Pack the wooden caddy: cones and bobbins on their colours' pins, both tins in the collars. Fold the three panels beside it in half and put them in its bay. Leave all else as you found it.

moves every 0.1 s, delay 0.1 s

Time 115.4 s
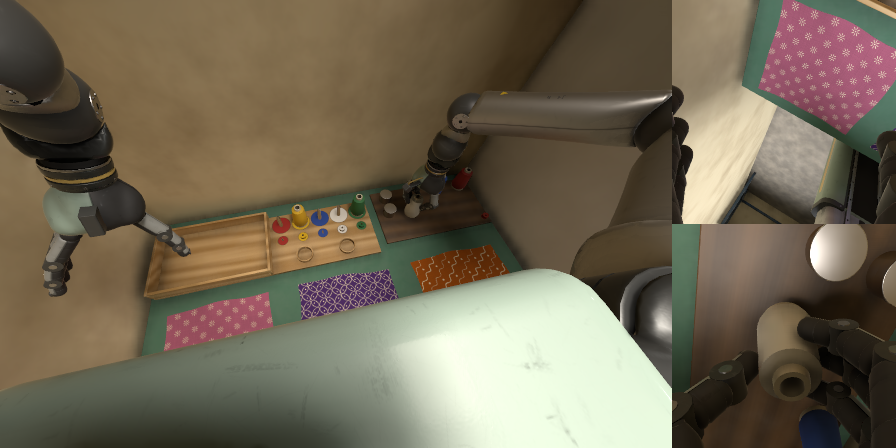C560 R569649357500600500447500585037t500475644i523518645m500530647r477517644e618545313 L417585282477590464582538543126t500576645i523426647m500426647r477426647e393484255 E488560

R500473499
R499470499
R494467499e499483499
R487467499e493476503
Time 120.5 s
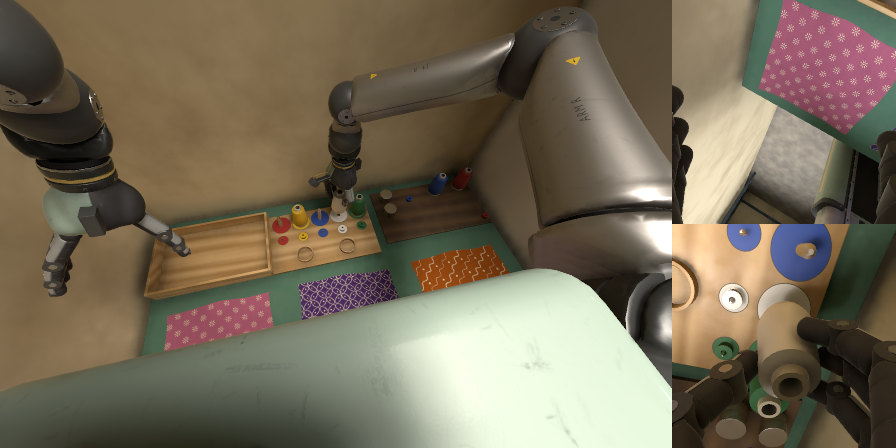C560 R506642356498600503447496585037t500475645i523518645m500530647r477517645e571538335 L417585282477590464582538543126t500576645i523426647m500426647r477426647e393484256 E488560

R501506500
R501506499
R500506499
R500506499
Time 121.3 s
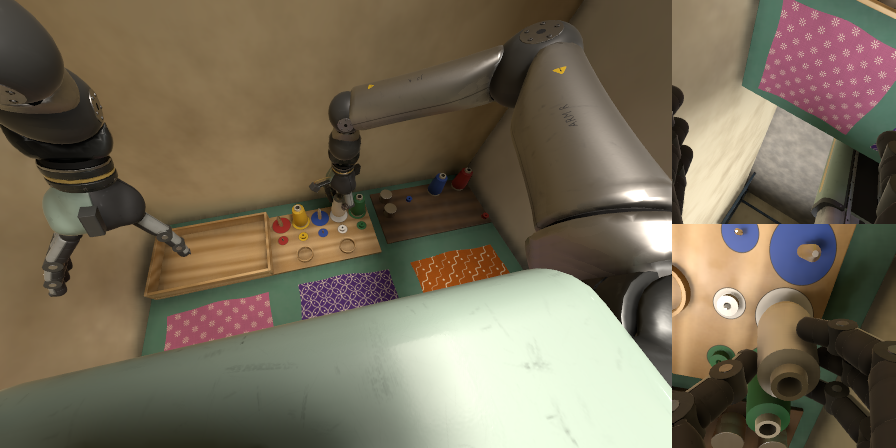C560 R506647356498600503447496585037t500475645i523517645m500529647r477517645e570541336 L417585282477590464582538543126t500576645i523426647m500426647r477426647e393484256 E488560

R501506499
R500506499
R500506499
R501506499
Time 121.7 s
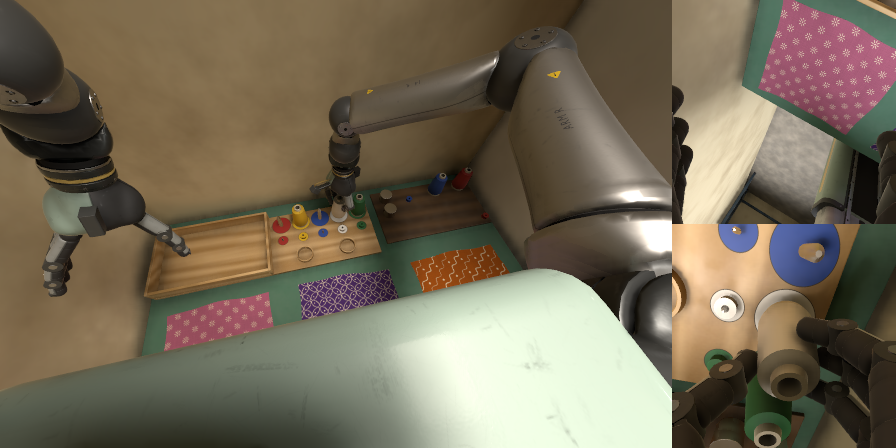C560 R506649356498600503447496585037t500475645i523517645m500529647r477517645e570543336 L417585282477590464582538543126t500576645i523426647m500426647r477426647e393484256 E488560

R501505499
R501505499
R500504499
R500503499
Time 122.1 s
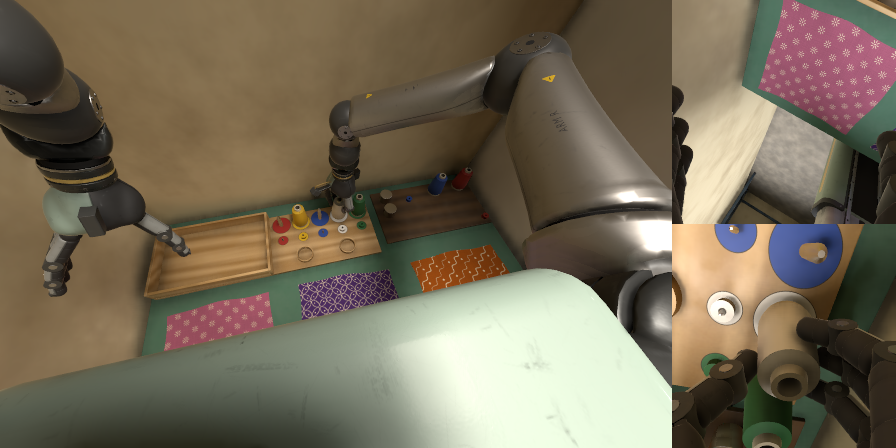C560 R506652356498600503447496585037t500475645i523517645m500529647r477517645e569544336 L417585282477590464582538543126t500576645i523426647m500426647r477426647e393484255 E488560

R501503499
hold
R501502499
R501502499
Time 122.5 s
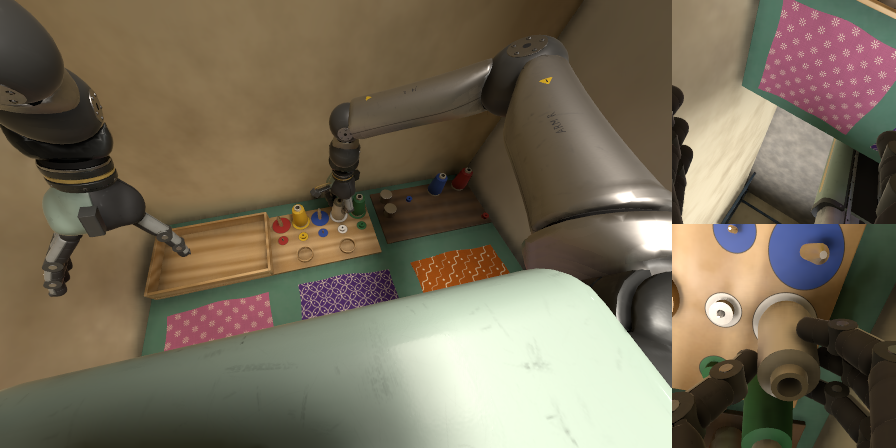C560 R506653356498600503447496585037t500475645i523517645m500529647r477517645e569545336 L417585282477590464582538543126t500576645i523426647m500426647r477426647e393484255 E488560

R501503499
hold
R501500499
hold
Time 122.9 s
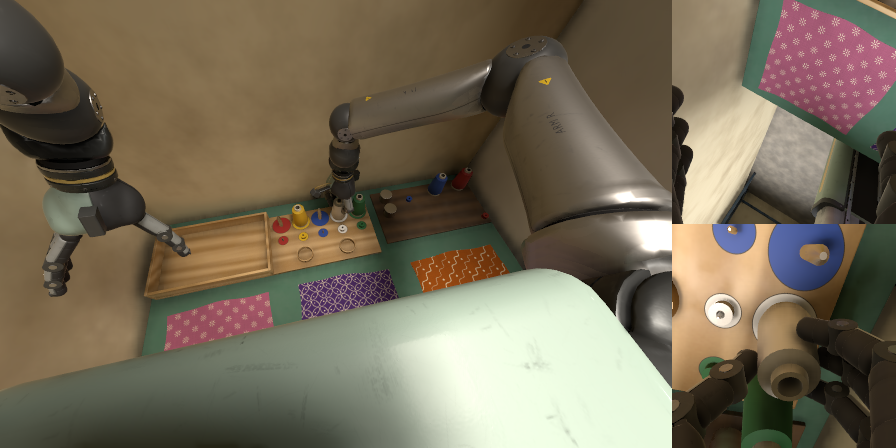C560 R506653356498600503447496585037t500475645i523517645m500529647r477517645e569545336 L417585282477590464582538543126t500576645i523426647m500426647r477426647e393484256 E488560

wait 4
R501501499t500512496i500499500m500483495
Rt500505499m500493499r500499500
Rt500499500i500501500m500500501r500501500
Rm500501500
Rt500499500i500501500r500501500
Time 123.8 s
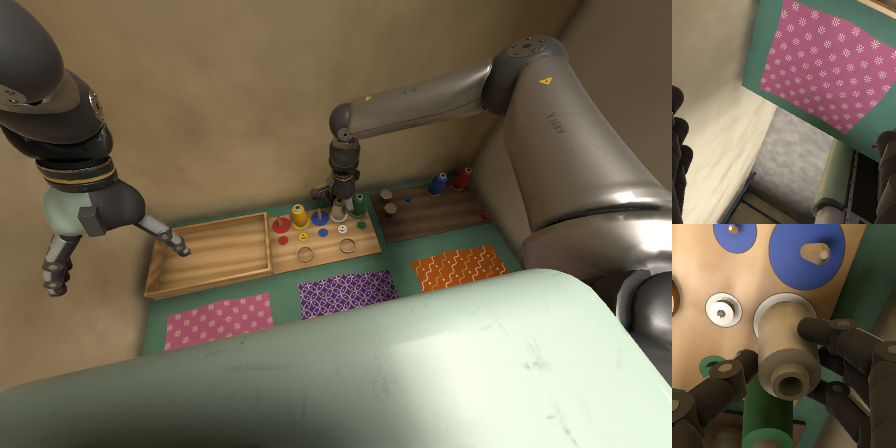C560 R506653356498600503447496585040t500474645i523518645m500531648r477518645e569545336 L417585282477590464582538543126t500576645i523426647m500426647r477426647e393484256 E488560

Rt500499500i500501500r500501500
Rt500497500i500503500m500501500r500503500
Rt500493499i500509500m500505499r500509500
Rt500491500i500516501m500509499r500514501
Rt500492500i500515501m500509499r500513501
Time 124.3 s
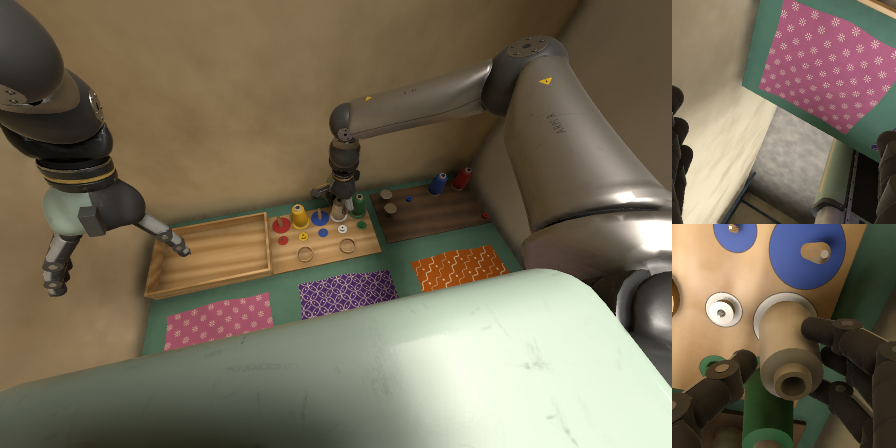C560 R506653356498600503447496585045t500471645i523522645m500534647r477521645e569545336 L417585282477590464582538543126t500576645i523426647m500426647r477426647e393484256 E488560

Ri500508501m500504500r500509501
Rm500499500
Rm500497500
R500497499m500497500
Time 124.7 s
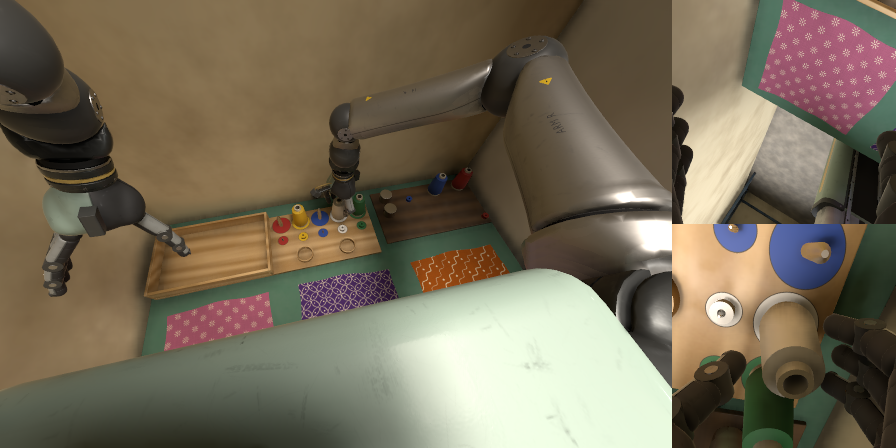C560 R506653356498600503447496585059t500464645i523535646m500540646r477534646e569545336 L417585282477590464582538543126t500576645i523426647m500426647r477426647e393484256 E488560

R500493499m500497500r500501500
R500486499m500497500
R501480499t500501500m500499500r500499500
R504473500t500505500i500496501m500497500r500495500
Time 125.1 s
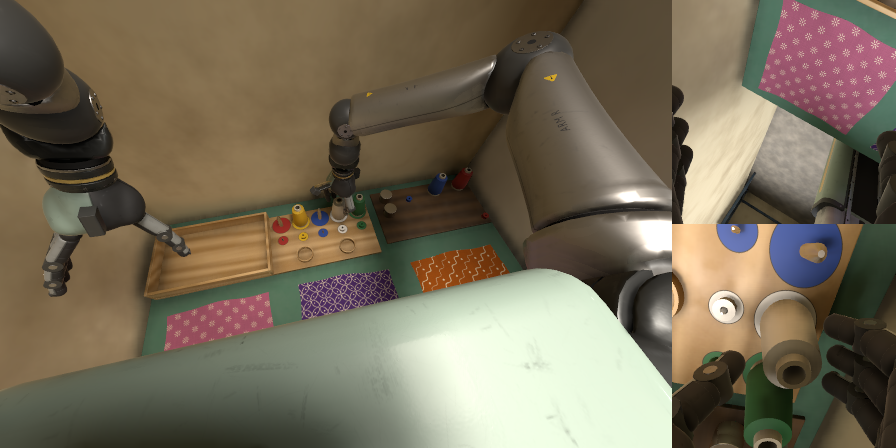C560 R506649356498600503447496585056t500463645i523535646m500537646r477534647e570543336 L417585282477590464582538543126t500576645i523426647m500426647r477426647e393484255 E488560

R509470501500499500500t500508500i500493501m500493500
R513478502500494500500t500505500i500494500m500490500r500495500
R515490503500487499500t500506500i500495500m500494500r500495500e512487496
R520498505500484499500t500505500i500495500m500495500r500495500e512491496
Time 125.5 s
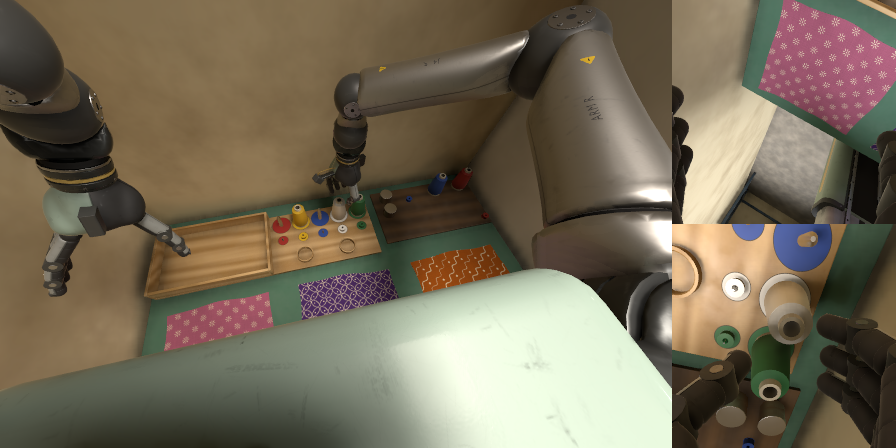C560 R509638357498600503444496583045t500469645i523530647m500531647r477530647e575537334 L417585282477590464582538543126t500576645i523426647m500426647r477426647e393484256 E488560

R524500506500483499500t500502499i500499500m500499500r500499500e517493495
R525501505500484499500t500507498i500496499m500496499r500497499
R526501506500484499500t500502500i500498500m500498500r500498500
R526501506500483500500t500504500i500498500r500498500
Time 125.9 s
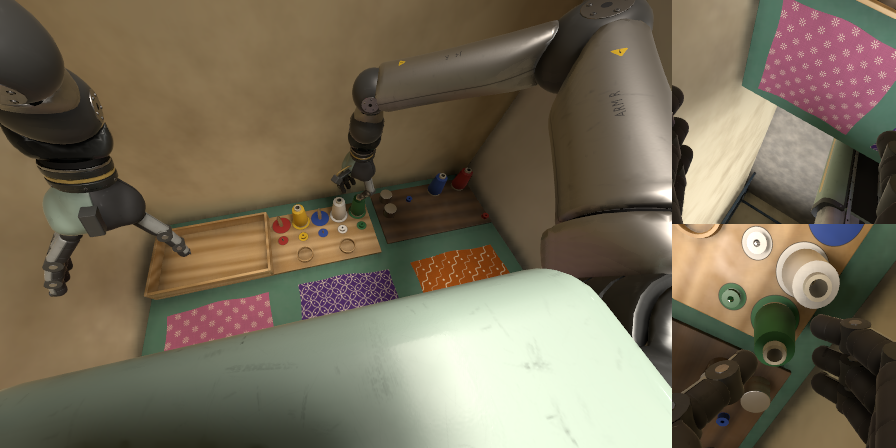C560 R519637359498600503425497566036t500473645i523526647m500527646r477526646e581534332 L417585282477590464582538543126t500576645i523426647m500426647r477426647e393484256 E488560

R526501506500483500500t500499500i500500501r500500501
R526500506500484499500t500499500m500499500
R526500506500484499500
R526500506500484499500i500500499e514494493
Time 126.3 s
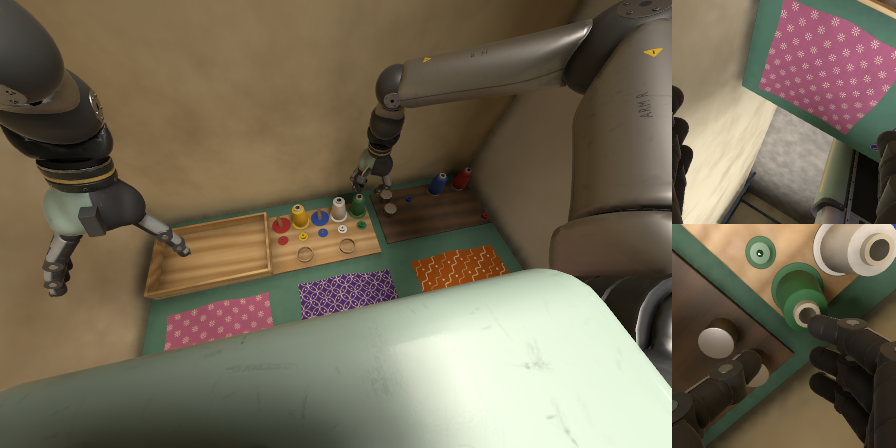C560 R530637362498600502411498545033t500475645i523525647m500525646r477525647e589533330 L417585282477590464582538543126t500576645i523426647m500426647r477426647e393484256 E488560

R526501506500483499500e513494493
R526501506500483499500r500499499e514498493
R525501506500484499500e517505493
R525500506500484499500
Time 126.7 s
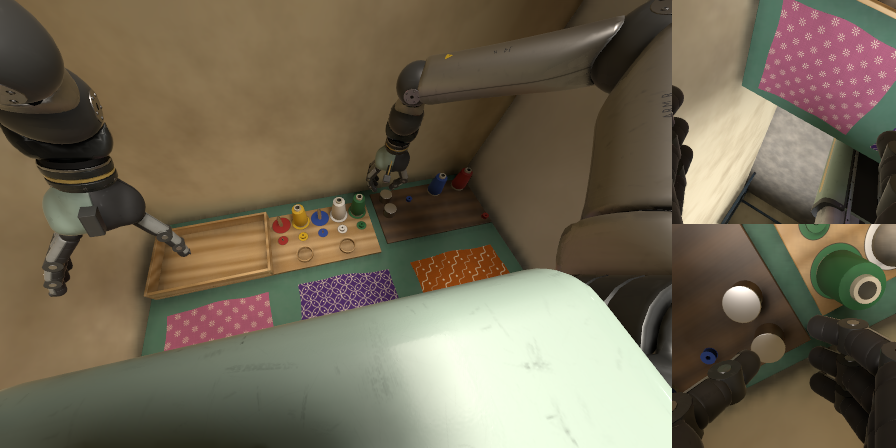C560 R542637365499600501402499521033t500474645i523525646m500525646r477525647e596531326 L417585282477590464582538543126t500576645i523426647m500426647r477426647e393484256 E488560

R526500505500484499500
R525500506500483499500
R524501506500483499500e512505494
R523503505500486499500e513509494
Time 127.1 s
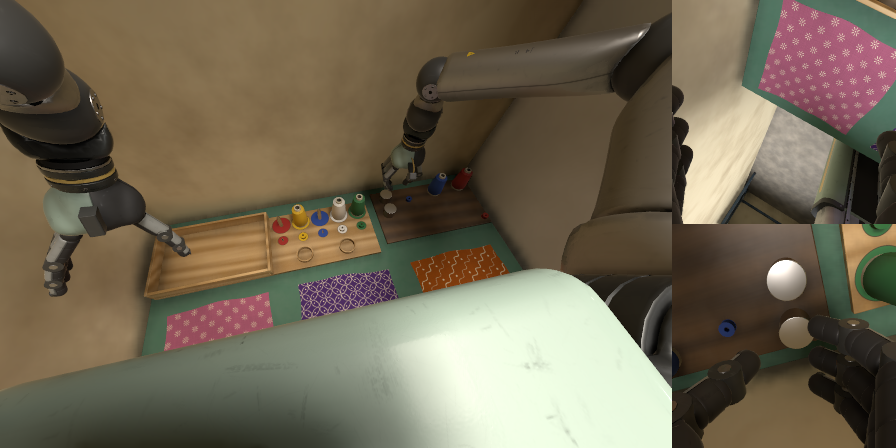C560 R553637368500600500400500496033t500474645i523525646m500525646r477524646e602532323 L417585282477590464582538543126t500576645i523426647m500426647r477426647e393484256 E488560

R525507505500489500500e511506494
R527515507500493500500e510509495
R530524508e511520496
R525533505e506521499
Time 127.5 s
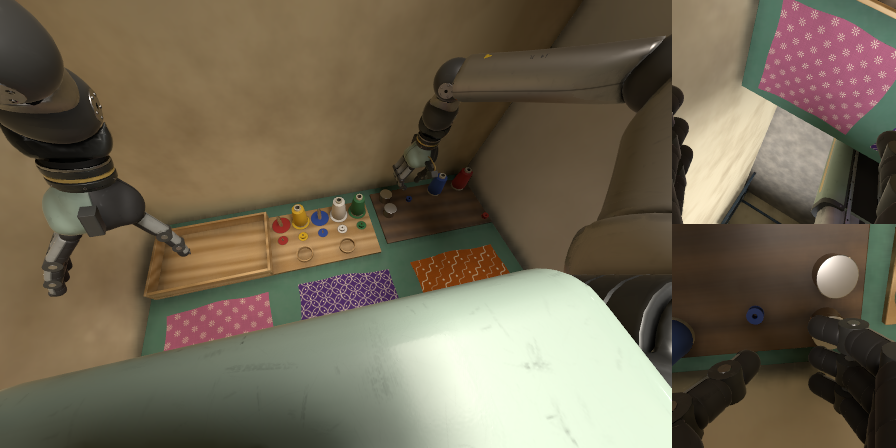C560 R563640371500600500402499479033t500474645i523525646m500525646r477524646e607536321 L417585282477590464582538543126t500576645i523426647m500426647r477426647e393484256 E488560

R515537503e501519502
R505532501e496516504
R501527499e495513504
R499520499501500500500e497510503
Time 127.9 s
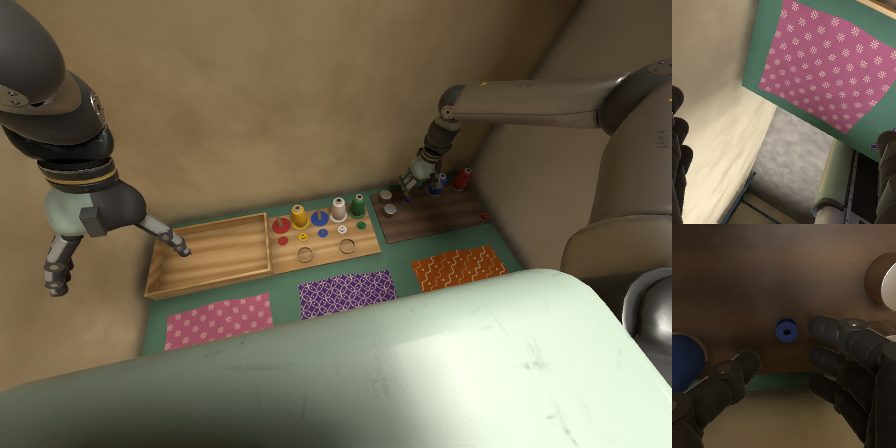C560 R571655373500600499402500479033t500474645i523525646m500525646r477524646e607545321 L417585282477590464582538543126t500576645i523426647m500426647r477426647e393485256 E488560

R499513499e498506502
hold
R500503499
hold
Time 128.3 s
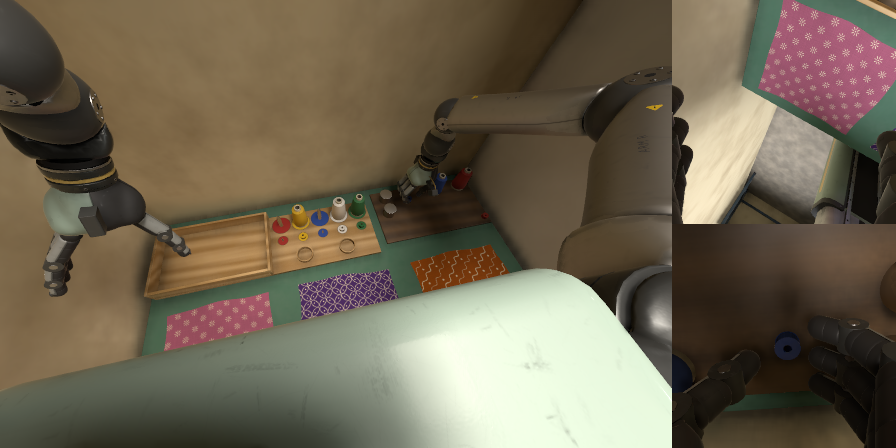C560 R571661373500600500402500479033t500474645i523525646m500525646r477524646e606548322 L417585282477590464582538543126t500576645i523426647m500426647r477426647e393485256 E488560

R500500499
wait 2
R499500499
R499499499
R499499499
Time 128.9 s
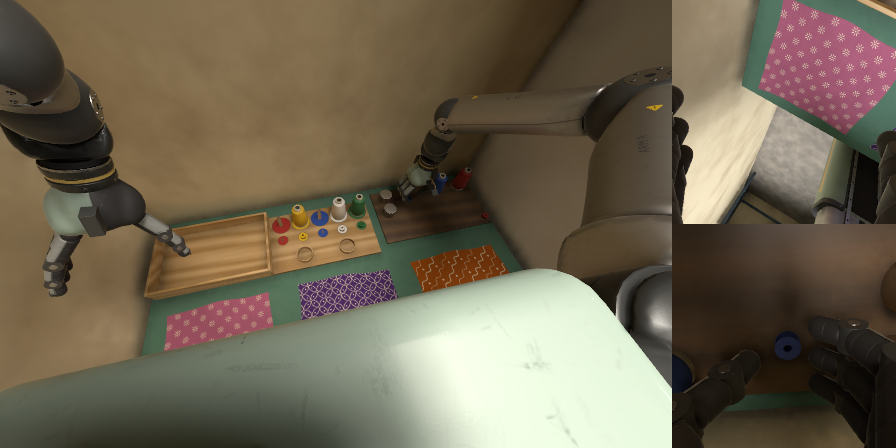C560 R571661373500600500402500479033t500474645i523525646m500525646r477524646e606548322 L417585282477590464582538543126t500576645i523426647m500426647r477426647e393484256 E488560

hold
hold
R500502499
R499503499
R499504500
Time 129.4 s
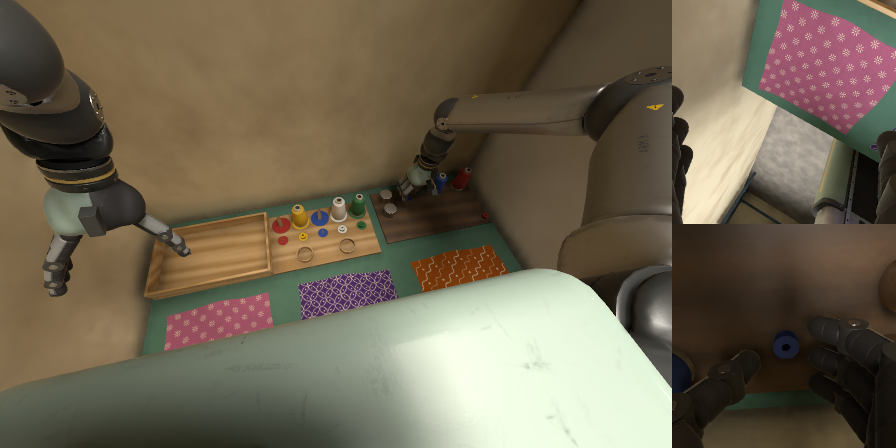C560 R571661373500600500402500479033t500474645i523525646m500525646r477524646e606548322 L417585282477590464582538543126t500576645i523426647m500426647r477426647e393484256 E488560

R499505501
R498507500
R498508500
R499507500
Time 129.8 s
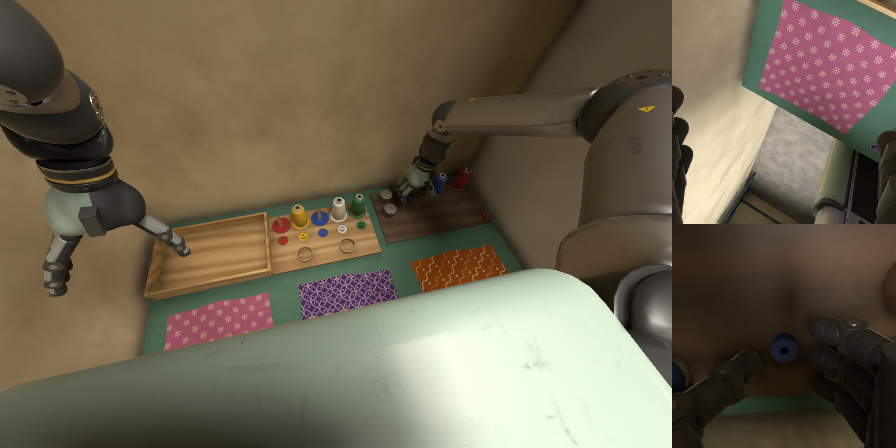C560 R570663373500600500402500479033t500474645i523525646m500525646r477524646e605549323 L417585282477590464582538543126t500576645i523426647m500426647r477426647e393484256 E488560

R500506499
R500504499
R500503499
hold
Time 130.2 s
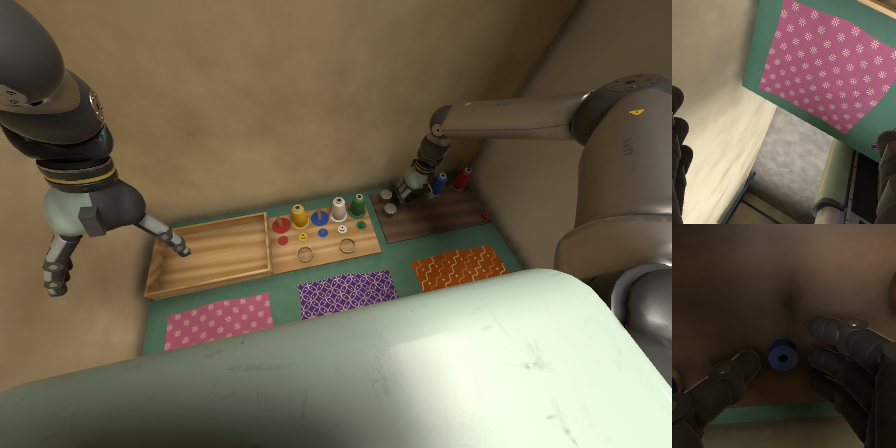C560 R570666373500600500402500479033t500474645i523525646m500525646r477524646e604551324 L417585282477590464582538543126t500576645i523426647m500426647r477426647e393484256 E488560

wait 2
R500501499
hold
R500502499
hold
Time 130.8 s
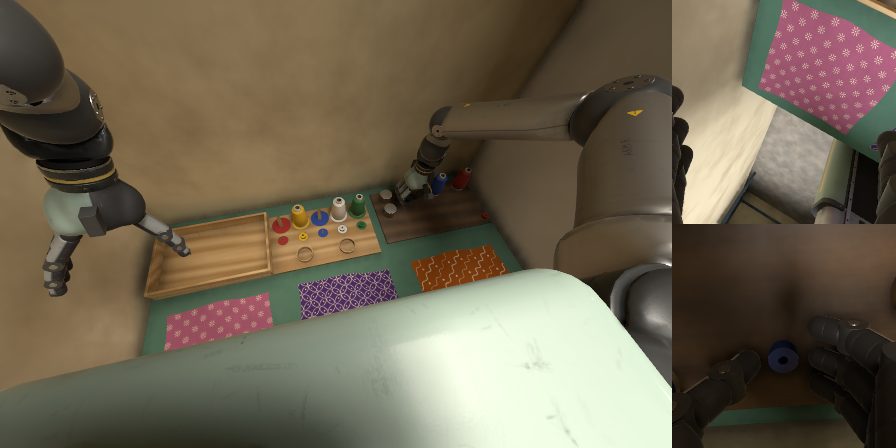C560 R570666373500600500402500479033t500474645i523525646m500525646r477524646e604551324 L417585282477590464582538543126t500576645i523426647m500426647r477426647e393484256 E488560

Rt500503500i500497500m500497500r500498500
Rt500506500i500494500m500493500r500494500
Rt500509500i500491500m500490500r500491500
Rt500502500i500500501m500499500r500500501
Rt500504499i500499500m500499499r500499500
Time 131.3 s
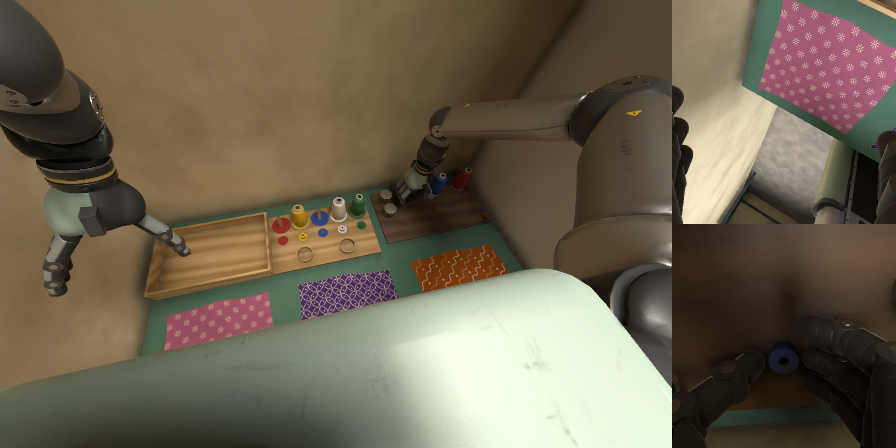C560 R570666373500600500402500479023t500478645i523520646m500519647r477519646e604551324 L417585282477590464582538543126t500576645i523426647m500426647r477426647e393484256 E488560

R500502499t500507498i500497499m500497499r500497499
Rt500509498i500495499m500495499r500495499
Rt500507498
Rm500495499r500497499
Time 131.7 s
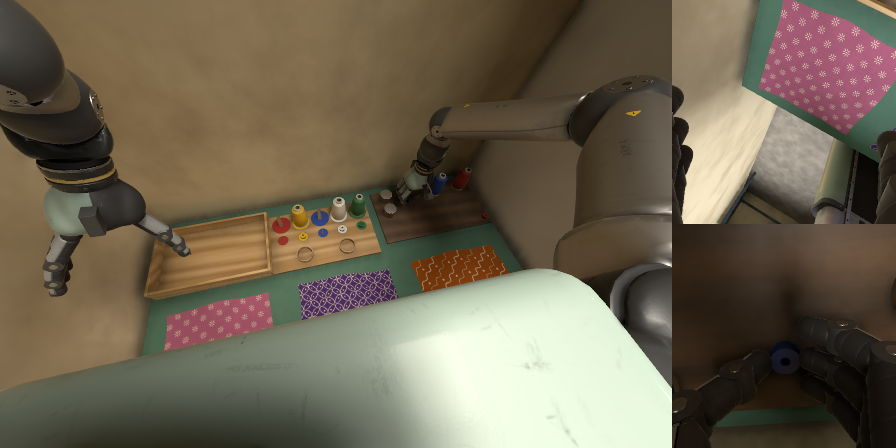C560 R570667373500600500402500479017t500483644i523517646m500518646r477517646e604551324 L417585282477590464582538543126t500576645i523426647m500426647r477426647e393485256 E488560

Ri500498500m500494499
hold
Rr500499500
Rt500505499
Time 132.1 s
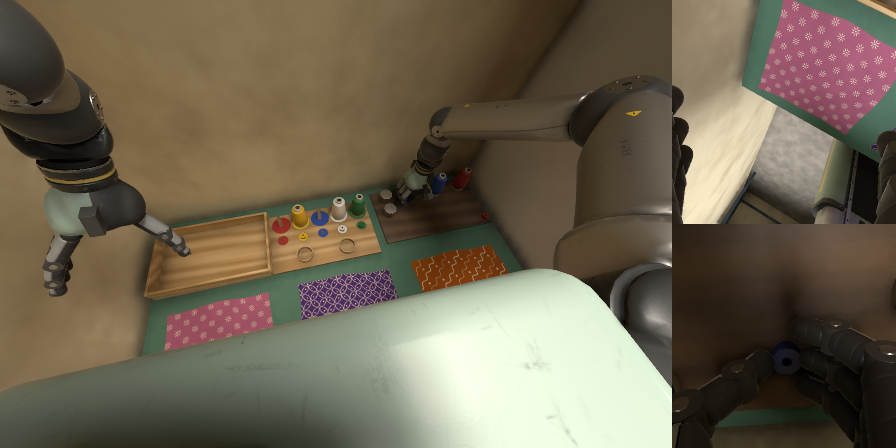C560 R570667373500600500402500479016t500484644i523514646m500518646r477514645e604551324 L417585282477590464582538543126t500576645i523426647m500426647r477426647e393484256 E488560

Rm500493498
Rr500499500
hold
hold
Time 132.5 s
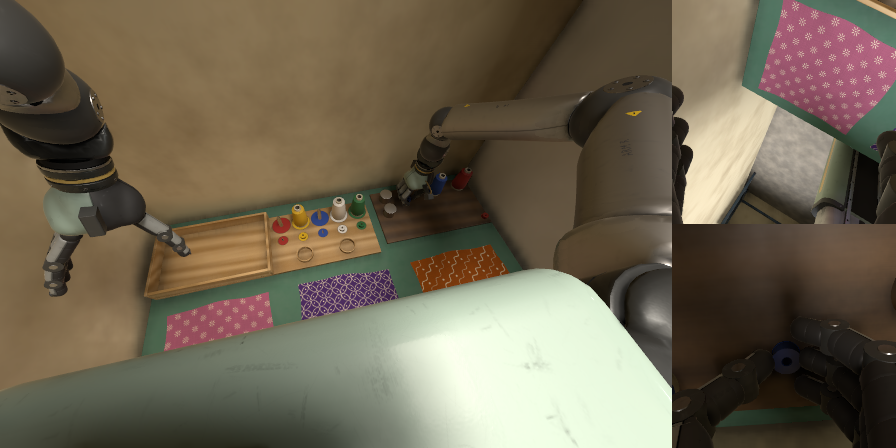C560 R570667373500600500402500479016t500484644i523513646m500518646r477513645e604551324 L417585282477590464582538543126t500576645i523426647m500426647r477426647e393485256 E488560

R500499499
R500496499t500506498i500499499m500492498r500499500
R500492500
R500488499
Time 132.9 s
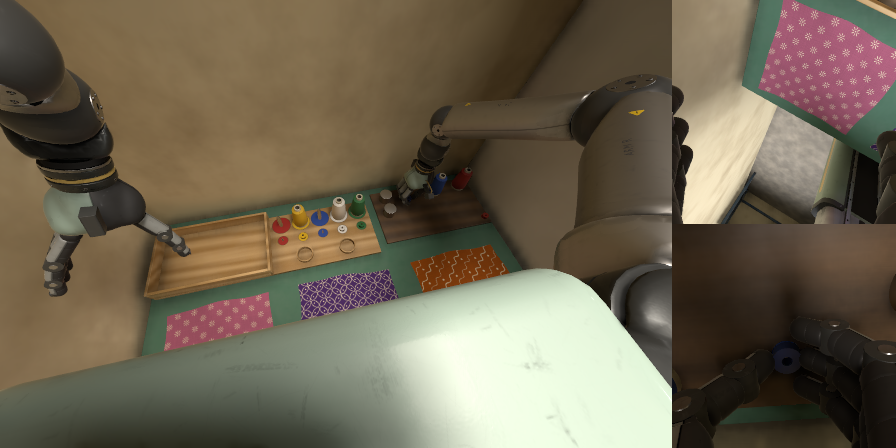C560 R570665373500600500402500479016t500485644i523513645m500518647r477512645e604551323 L417585282477590464582538543126t500576645i523426647m500426647r477426647e393484256 E488560

R499483498500500499500
R498480497
R494480491
R490482483
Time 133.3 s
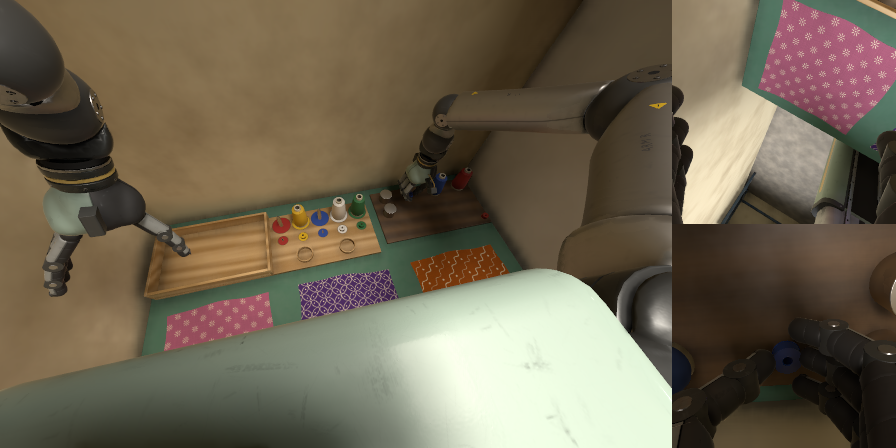C560 R569658373501600500402501479016t500485644i523512645m500518647r477512645e606547322 L417585282477590464582538543126t500576645i523426647m500426647r477426647e393484256 E488560

R485489476
R481496470
R479500467e502497498
R478501466
